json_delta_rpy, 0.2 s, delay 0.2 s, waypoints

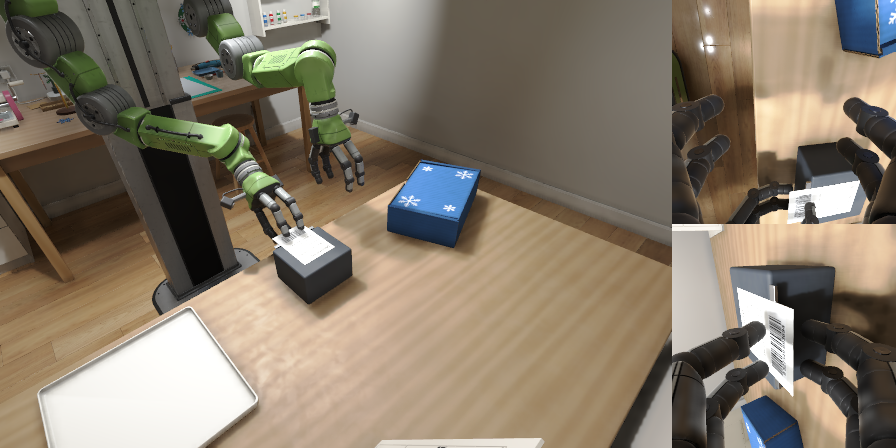R 622 30 77, 85 0 -53, -53 0 -85, 26, tips 19 -21 146, 18 21 146, -18 21 147, -18 -21 147. L 589 202 121, 21 0 -98, 98 1 21, 92, tips 19 54 147, 18 -55 146, -18 -54 147, -18 55 147. Base. Camera 1178 -286 554, -63 50 -59, 65 75 -6

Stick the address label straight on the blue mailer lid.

{"right": {"position": {"x": -0.2, "y": 0.3, "z": 0.5}, "grip": 0.14, "thumb": {"thumb_x": 0.0, "thumb_y": 4.0, "thumb_z": 0.0}, "index": {"index_x": 0.0, "index_y": -5.0, "index_z": 0.0}, "middle": {"middle_x": 0.0, "middle_y": -5.0, "middle_z": 0.0}, "ring": {"ring_x": 0.0, "ring_y": 5.0, "ring_z": 0.0}}, "left": {"position": {"x": -0.7, "y": -0.2, "z": 0.5}, "rotation": {"roll": -0.2, "pitch": -0.2, "yaw": -0.1}, "grip": 0.74, "thumb": {"thumb_x": 0.0, "thumb_y": -0.4, "thumb_z": 0.0}, "index": {"index_x": 0.0, "index_y": 0.3, "index_z": 0.0}, "middle": {"middle_x": 0.0, "middle_y": -0.4, "middle_z": 0.1}, "ring": {"ring_x": 0.0, "ring_y": 0.2, "ring_z": 0.5}}, "base": {"forward": 0.4, "left": 0.3, "turn_left": 0.0}}
